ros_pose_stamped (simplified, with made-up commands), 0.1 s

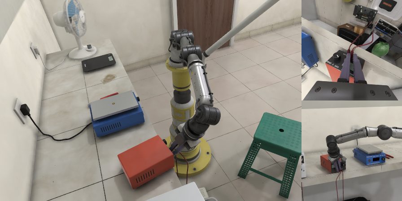R 594 185 33, 9 -50 -86, 51 77 -39, 8. Camera 1047 414 701, -66 -41 -63, -44 89 -12
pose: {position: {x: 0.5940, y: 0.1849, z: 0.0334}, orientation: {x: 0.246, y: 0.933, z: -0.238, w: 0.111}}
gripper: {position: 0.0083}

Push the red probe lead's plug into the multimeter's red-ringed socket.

pose: {position: {x: 0.5927, y: 0.1866, z: 0.0343}, orientation: {x: 0.245, y: 0.934, z: -0.237, w: 0.111}}
gripper: {position: 0.0003}
